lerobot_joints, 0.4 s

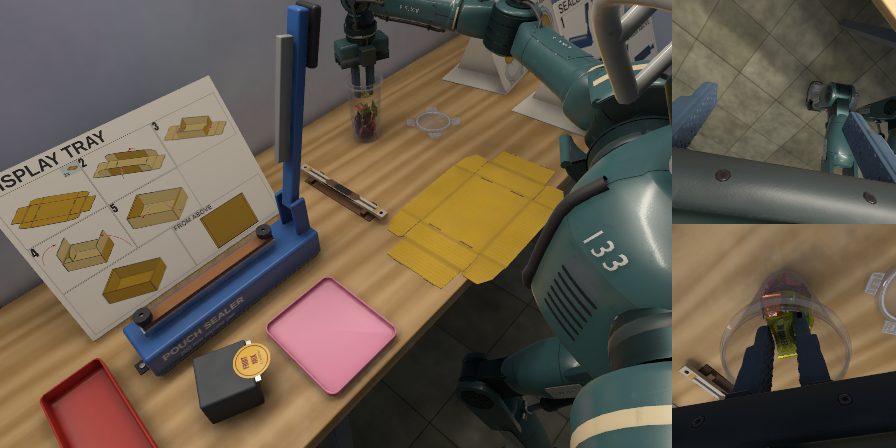R joints 97 61 -88 58 -91 98 -130, 514 -524 123, 0 0 -100, -80 -60 0, 19. L joints 1 105 9 112 108 -94 24, 348 423 169, 0 0 -100, 0 -100 0, 110. Torso joints 312. Base. Camera 244 371 630, 28 -65 -71, -95 -30 -9
{"right_j1.pos": 96.9, "right_j2.pos": 60.7, "right_j3.pos": -88.1, "right_j4.pos": 57.9, "right_j5.pos": -91.2, "right_j6.pos": 98.3, "right_j7.pos": -130.1, "right_grip.pos": 18, "left_j1.pos": 1.4, "left_j2.pos": 105.1, "left_j3.pos": 9.3, "left_j4.pos": 112.4, "left_j5.pos": 108.0, "left_j6.pos": -93.8, "left_j7.pos": 24.0, "left_grip.pos": 100, "t1.pos": 311.5, "forward.pos": 0.0, "left.pos": 0.0, "turn_left.pos": 0.0}

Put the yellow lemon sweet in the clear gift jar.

{"right_j1.pos": 95.7, "right_j2.pos": 61.0, "right_j3.pos": -88.2, "right_j4.pos": 58.4, "right_j5.pos": -91.1, "right_j6.pos": 97.1, "right_j7.pos": -129.9, "right_grip.pos": 31, "left_j1.pos": 1.3, "left_j2.pos": 105.1, "left_j3.pos": 9.3, "left_j4.pos": 112.4, "left_j5.pos": 108.0, "left_j6.pos": -93.8, "left_j7.pos": 24.0, "left_grip.pos": 100, "t1.pos": 311.6, "forward.pos": 0.0, "left.pos": 0.0, "turn_left.pos": 0.0}
